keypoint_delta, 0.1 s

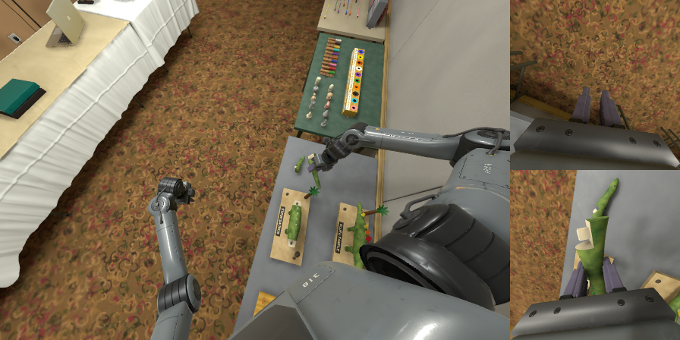R 294 793 314, -20 98 -3, 97 20 17, 30. L -313 825 177, 0 100 2, -5 -2 100, 20. Base. Camera 996, 0 93 36, 100 0 0

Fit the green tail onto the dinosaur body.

R485500491513501512456492496 L516500489506493551499506487
